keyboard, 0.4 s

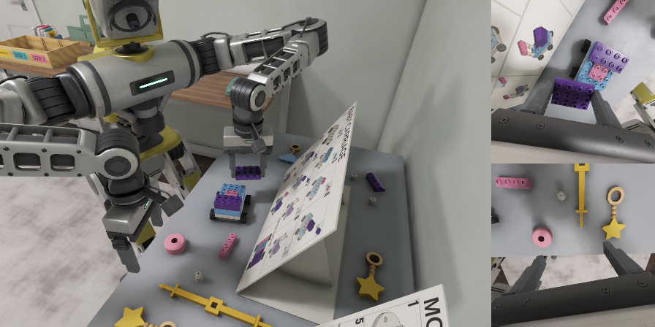R -191 463 357, 0 100 0, -16 0 -99, 98. L 7 466 575, 0 100 0, -100 0 -3, 63. Base. Camera 574, 0 61 80, 100 0 0

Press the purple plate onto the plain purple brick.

L> a43 f7 s54 e9 x10
